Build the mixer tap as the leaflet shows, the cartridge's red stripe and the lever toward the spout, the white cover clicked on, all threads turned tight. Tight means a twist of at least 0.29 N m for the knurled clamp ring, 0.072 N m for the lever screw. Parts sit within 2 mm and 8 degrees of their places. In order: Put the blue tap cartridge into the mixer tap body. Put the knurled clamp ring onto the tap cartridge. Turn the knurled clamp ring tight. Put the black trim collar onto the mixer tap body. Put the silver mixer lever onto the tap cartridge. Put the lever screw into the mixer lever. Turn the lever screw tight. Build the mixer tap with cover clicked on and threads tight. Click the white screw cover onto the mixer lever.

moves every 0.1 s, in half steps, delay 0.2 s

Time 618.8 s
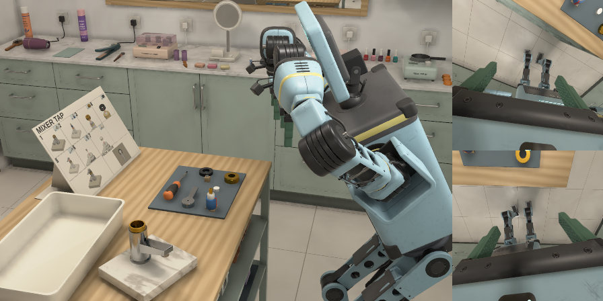C527 R541677663500600500502500600110e554641736 L541660581499600500502500600110e555634510

hold
B500501500
B502504501
B504508502
B506511503
B507515505
B509519506
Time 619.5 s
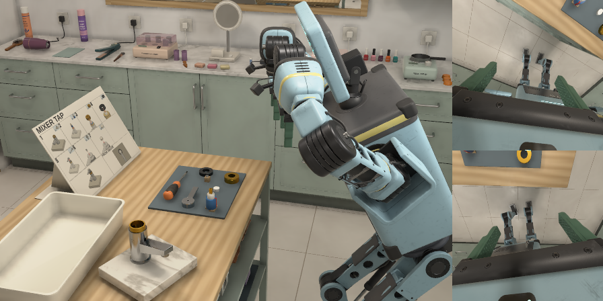C527 R540677661500600500501500600110e552641733 L540660579499600500501500600110e554634507

B510522506
B512525507
B513528508
B514530509
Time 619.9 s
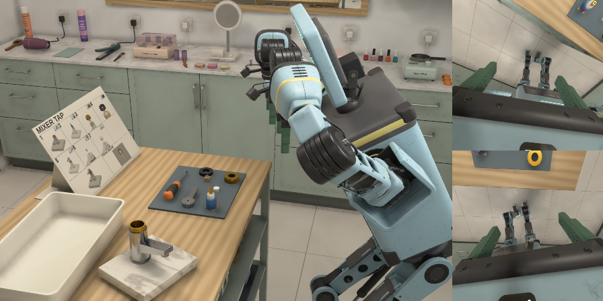C527 R535677651500600500499500600110e546641722 L536660569499600500499500600110e552634497

B515532509
B516535510
B517536510
B518537510
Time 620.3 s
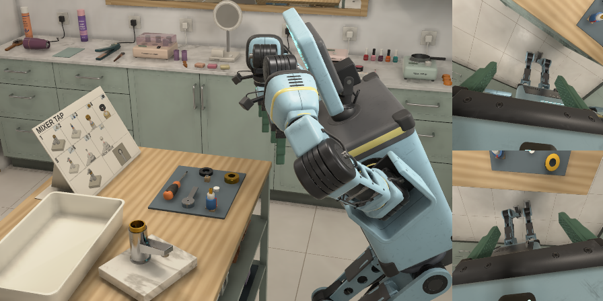C527 R528677635500600500497500600110e536641706 L531660553499600500497500600110e549634481

B518538511
B518539511
B518539511
B518539511
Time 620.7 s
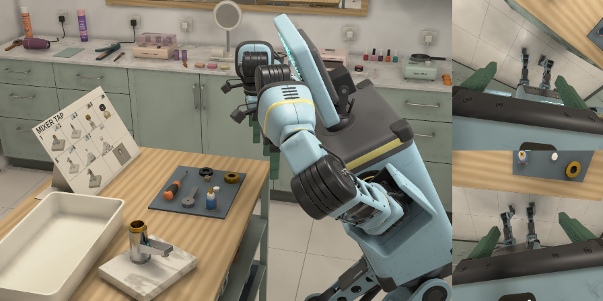C527 R519677616500600500493500600110e525641687 L526660534499600500493500600110e545634462

B518538511
B518537510
B517535510
B516533510
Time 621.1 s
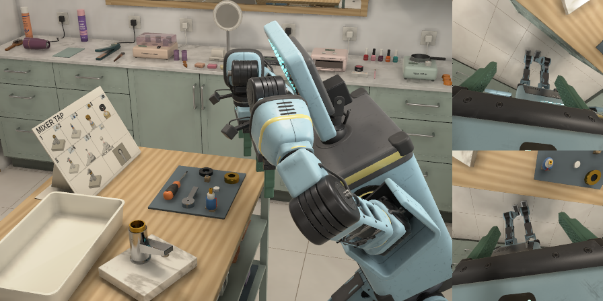C527 R512677595500600500490500600110e515641667 L521660514499600500490500600110e542634443

B514531509
B513529508
B512526507
B511523507
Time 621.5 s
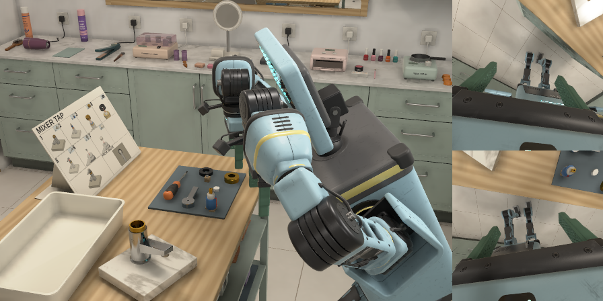C527 R505677578500600500487500599110e508641650 L517660497499600500487500599110e541634427

B510520506
B508517505
B507514504
B505510503
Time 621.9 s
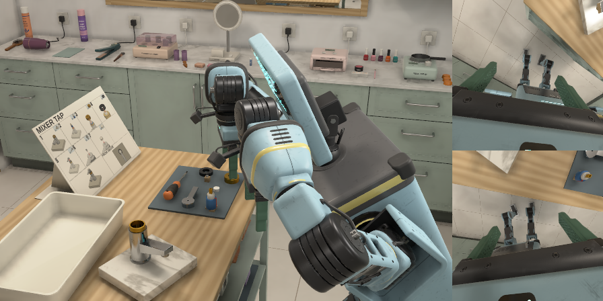C527 R501677566500600500485500599110e503641639 L514660485499600500485500599110e540634417

B503505501
hold
hold
hold
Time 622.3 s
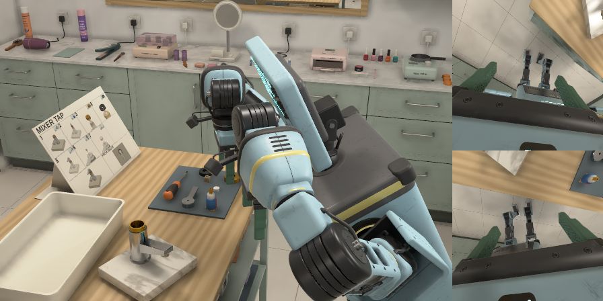C527 R500677561500600500485500599110e501641636 L513660480499600500485499599110e540634413

hold
hold
hold
hold
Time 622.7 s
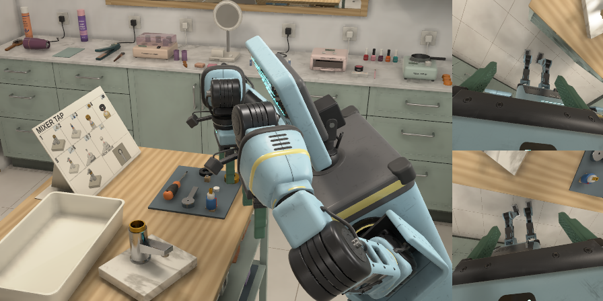C527 R500677562500600500485500599110e501641636 L514660481499600500485500599110e540634413

R496500516500502500460
R492502535500506500460
R488506561500510500460
R485508583500512500460
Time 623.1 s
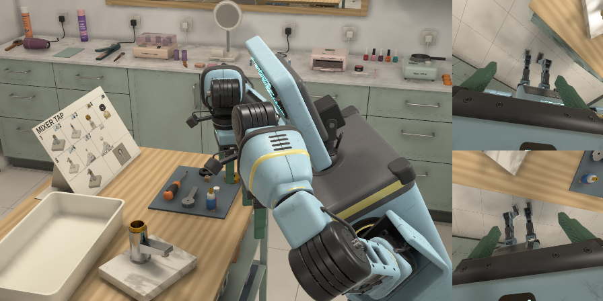C527 R500677564500600500486500599094e502643639 L514660481499600500485500599110e540634413

R482514595500512500460
R480520598500514500472
R479526600500514500500e559552573
R479530600502514500500e563552567
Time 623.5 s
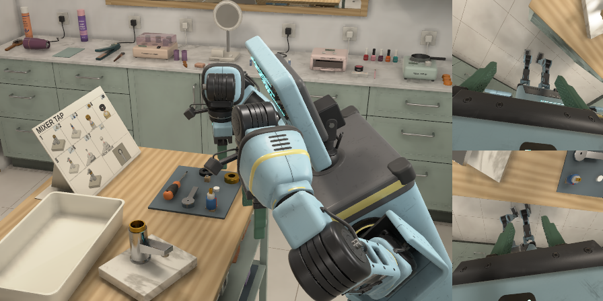C527 R496679582500600500495500600037e511653655 L514660481499600500485500599110e540634413

R480538596502512500500
R480546590500512500500
R483558585500514500500
R484568579502514502500
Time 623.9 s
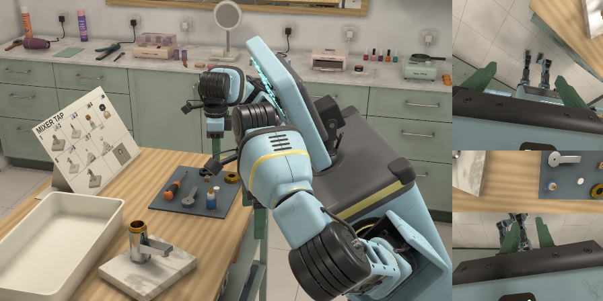C527 R492687604501600500505500600030e525665668 L514660481499600500485500599110e540634413

R485578567502512502500
R489584551502514500500
R492580533500514500500
R496570520500512500500
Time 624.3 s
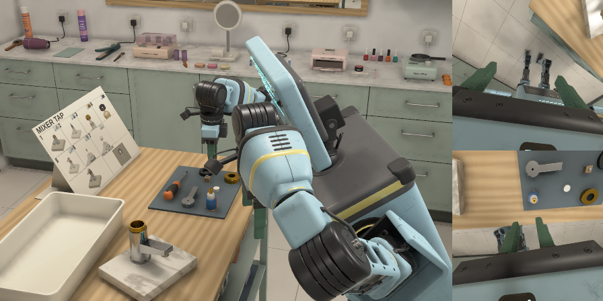C527 R490703620500600500515500599030e538676674 L514660481499600500485500599110e540634413

R497552510500510500500
R498534502500508502500
R500516500
hold
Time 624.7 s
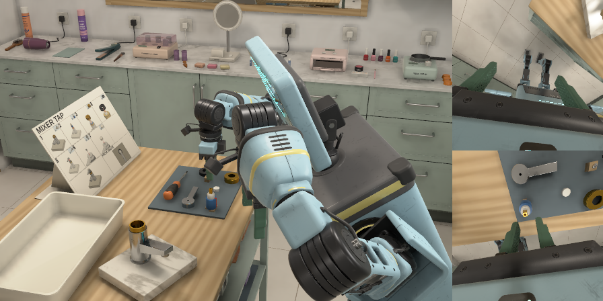C527 R489716623501600500523500597030e543679675 L514660481499600500485500599110e540634413

R500500500
hold
R498502500
R498510496
R497522494
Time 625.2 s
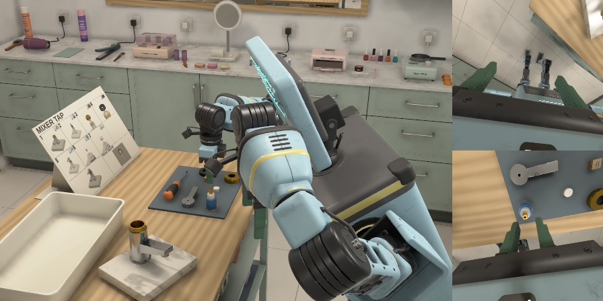C527 R489718623500600500524500597030e543679675 L514660481499600500485500599110e540634413

R497534494500502500500
R498538496
R498532498502502500500
R500522500
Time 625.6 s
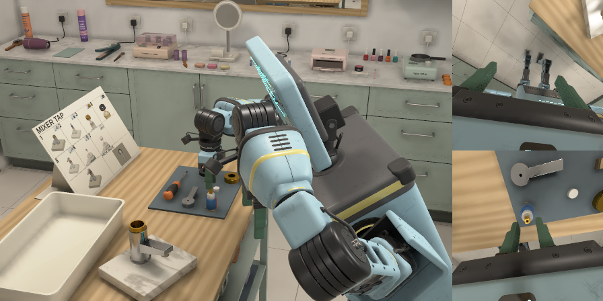C527 R488724622500600500525500597030e543680675 L514660481499600500485500599110e540634413

R500512500
hold
hold
R500500500
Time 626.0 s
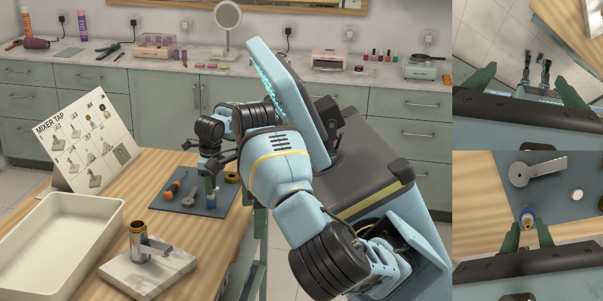C527 R488727622500600501526499597030e543680675 L514660481499600500485500599110e540634413

R500500500500500500470
hold
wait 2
R500498500
R500484500
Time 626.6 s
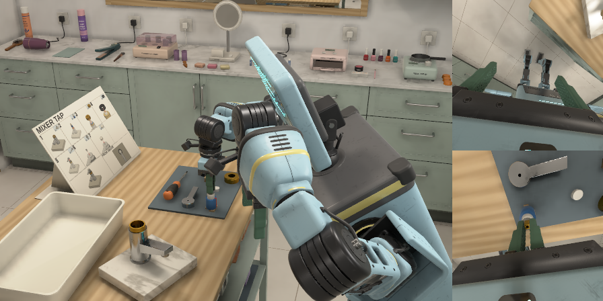C527 R488727622500600501526499597009e543680675 L514660481499600500485500599110e540634413

R498464498
R497440494500502500500
R492420485500506500500
R479412468500510500500e446468480
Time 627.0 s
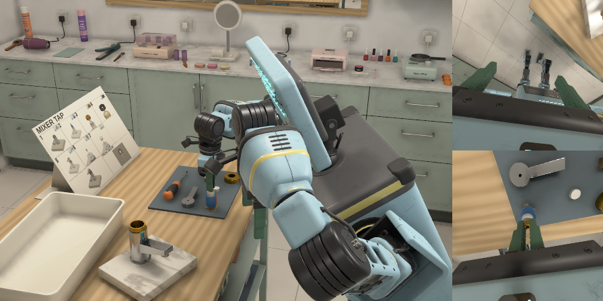C527 R488722622500600501526499597009e541679675 L514660481499600500485500599110e540634413

R471414451500512498500e430456473
R460424438500512498500e422444462
R455436429500512500500e420446453
R452446421498512500500
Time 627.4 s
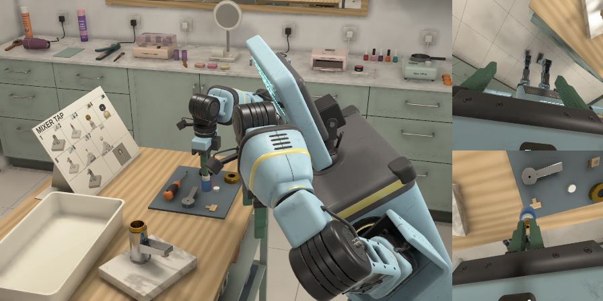C527 R483703614500600500533499594009e527670669 L514660481499600500485500599110e539634413

R450458416498512500500
R446466416500512502500
R447470414500512502500
R447474412500512500500
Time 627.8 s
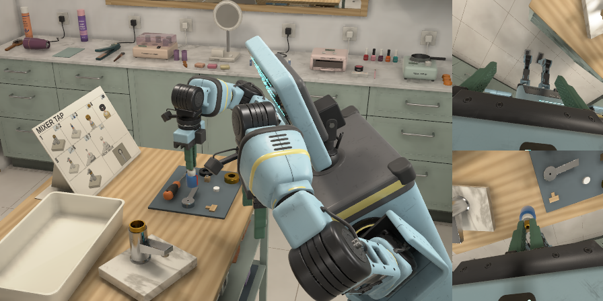C527 R472693597501600500542500591009e510660656 L514660481499600500485500599110e540634413

R445480410500512500500
R445486410498514502500e448472416
R445490412498514502500e457472415
R443492412500512502500
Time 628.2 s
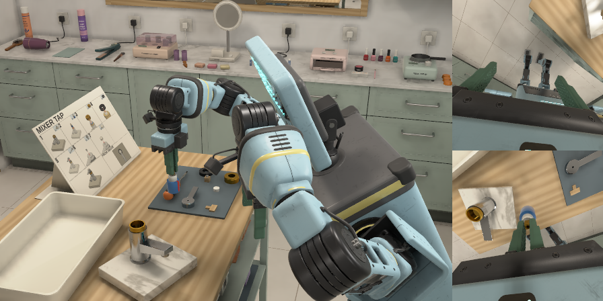C527 R459687578501600500550499587009e496653638 L514660481499600500485500599110e540634413

R445496414500512500500
R452504425500512500500
R460508438500512502500
R472510457500510502500
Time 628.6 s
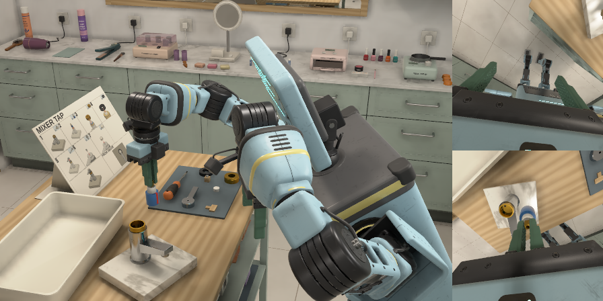C527 R447686559501600500558499581009e488650618 L514660481499600500485500599110e540634414

R483512474498508502500
R491508489
hold
hold
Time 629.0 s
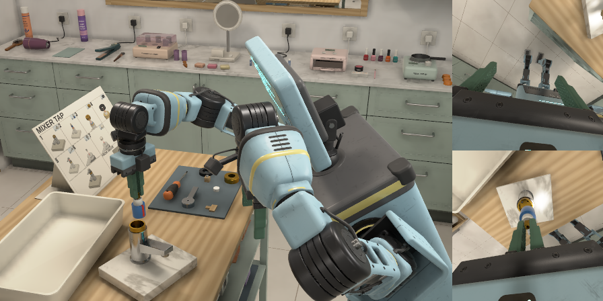C527 R442689550500600500564500577009e485651611 L514660481499600500485500599110e540634413

hold
R498502500
R498506502
R498510502
R498510504
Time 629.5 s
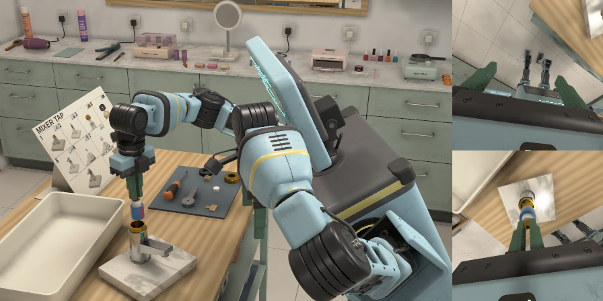C527 R441689550500600499564500577009e485651612 L514660481499600500485500599110e540634413

R498512502
R498512502
R498510502
R498510504
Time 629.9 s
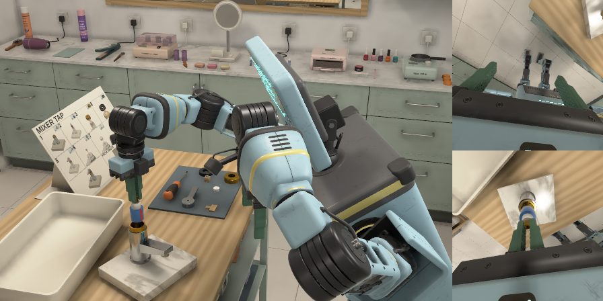C527 R441691551500600499564500577009e485652612 L514660481499600500485500599110e540634413

R498510502
R498510500e500498500
R500510500
R500510500
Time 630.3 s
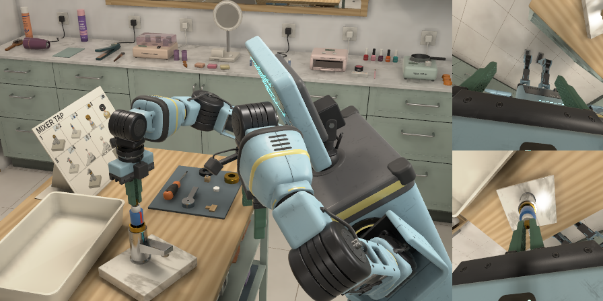C527 R441694551500600499564500577009e485653613 L514660481499600500485500599110e540634413

R500512500
R500512500
R500512500
R500512500
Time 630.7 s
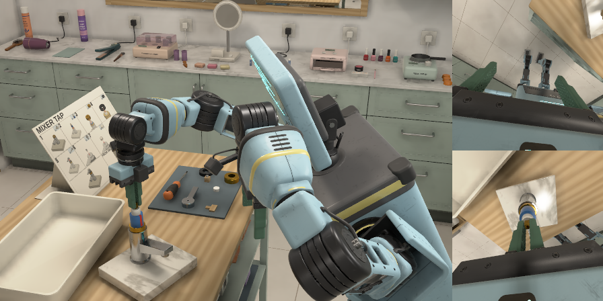C527 R441696551500600499564500577009e485654613 L514660481499600500485500599110e540634413

R500510500
R500510500
R500510500
R500512500
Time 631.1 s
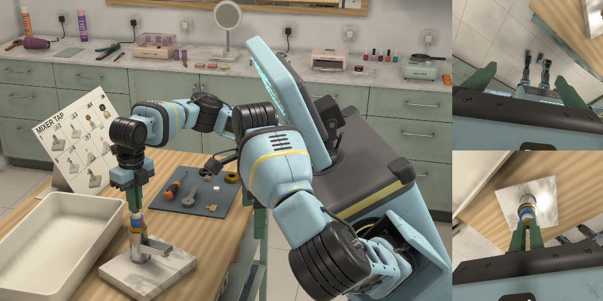C527 R441699551500600500564500577009e484655614 L514660481499600500485500599110e540634413

R500512500
R500512500
R500510500
R500510500
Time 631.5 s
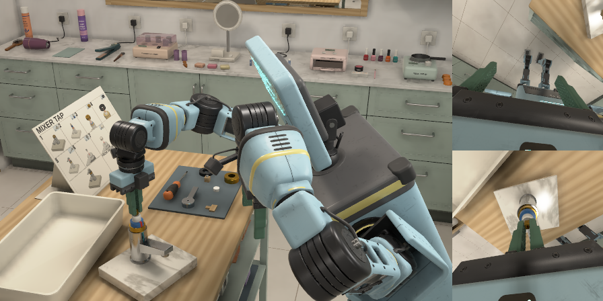C527 R441701551500600499564500577009e484657614 L514660481499600500485500599110e540634413

R500506500
R500506500
hold
hold
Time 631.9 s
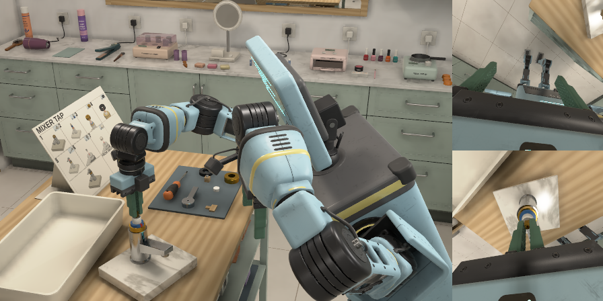C527 R441702551500600500564500577009e484657614 L514660481499600500485500599110e540634413

R500500500500500500500
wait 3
R500500500500500500540
R498500500500500500540
R498500500500500500540
R500500500500500500534
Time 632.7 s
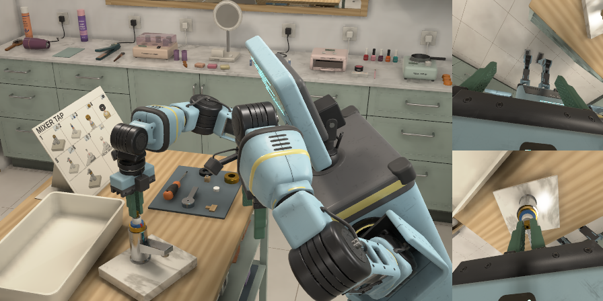C527 R441702551500600500564500577026e484657614 L514660481499600500485500599110e540634413

hold
hold
R500498500
R500486500
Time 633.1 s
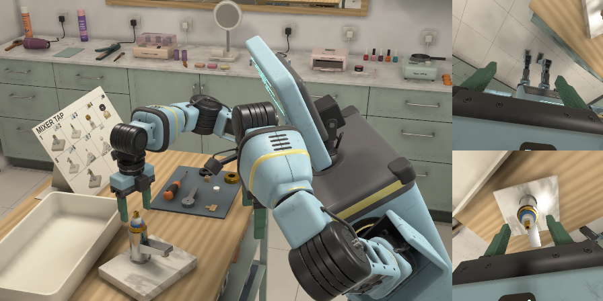C527 R441702551500600500564500577068e484657614 L514660481499600500485500599110e540634413

R504472504
R512466521
R522470542500496498500
R535480568500488498500
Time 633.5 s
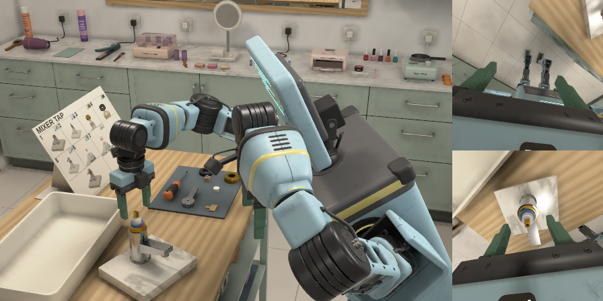C527 R441698552500600500564500577068e485655616 L514660481499600500485500599110e540634413

R547490589500478500500
R552496598500464500500e542510597
R552500598502454500500e550508594
R550502596502450500500
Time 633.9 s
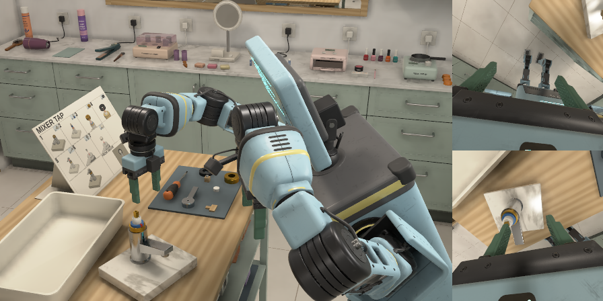C527 R450695568500600500554501584068e492656634 L514660481499600500485500599110e540634413

R550504596500450498500
R552506598500450498500
R552510598500450500500
R552512598502448500500
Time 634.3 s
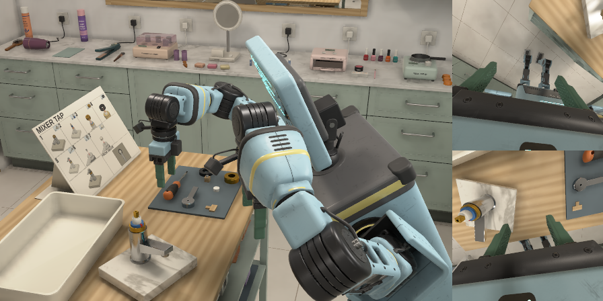C527 R461695588500600499520501598068e505661652 L514660481499600500485499599110e540634413

R550512596502448498500
R550514596502450498500
R550516596502452500500
R550518596500450500500
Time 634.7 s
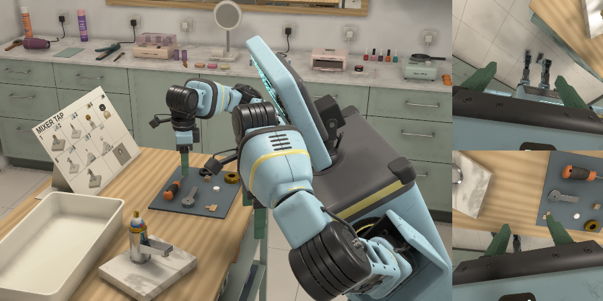C527 R473697609500600500481500598068e522669666 L514660481499600500485500599110e540634413

R550522596500450498500
R548524594502450498500
R548528594502450500500
R549532592500450500500e593540518
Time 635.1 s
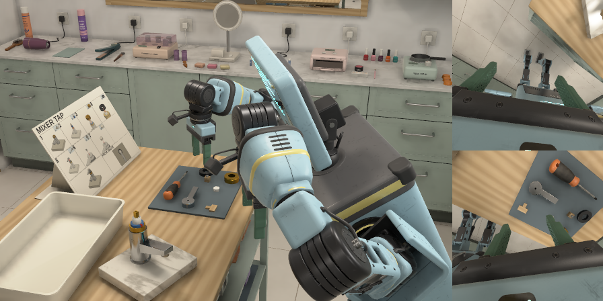C527 R484702630500600500447501585068e542677675 L514660481499600500485500599110e540634413

R549538590500450500500
R547544587502450500500e594522504
R544550583502450500500e597500498 Le502494496
R538562576502450500500e591484493
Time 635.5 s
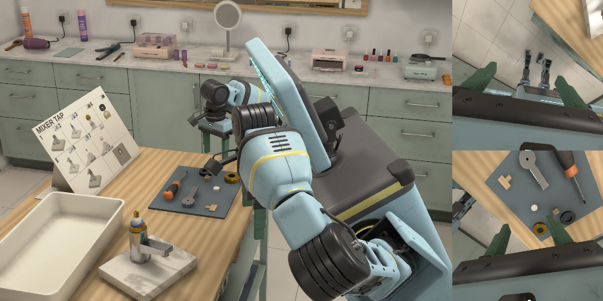C527 R495709650500600499419501559068e563684677 L514660481499600500485500599110e540634414

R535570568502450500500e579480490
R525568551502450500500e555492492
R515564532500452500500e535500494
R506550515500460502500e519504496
